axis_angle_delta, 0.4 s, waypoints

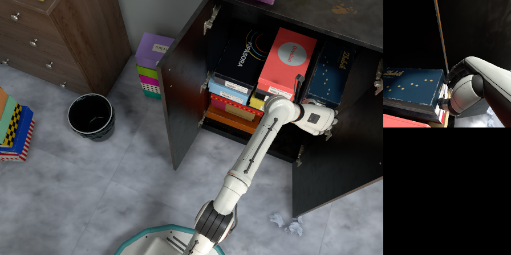R 918 -77 723, 66 7 -75, 11 -99 0, 46, tips 21 33 177, 30 100 178, 6 100 177, -18 101 173, -39 104 155. Base. Camera 168 2 1871, 32 22 -92, 58 -82 0

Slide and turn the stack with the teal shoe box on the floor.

position: -5.4 -1.1 0.0; rotation: 0.16 -0.99 0.03 0.1; gripper: 4.6; thumb: 0.0 0.0 0.0; index: 0.0 0.0 0.0; middle: 0.0 0.0 0.0; ring: 0.0 0.0 0.0; little: 0.0 0.0 0.0
base: 0.0 0.0 0.0
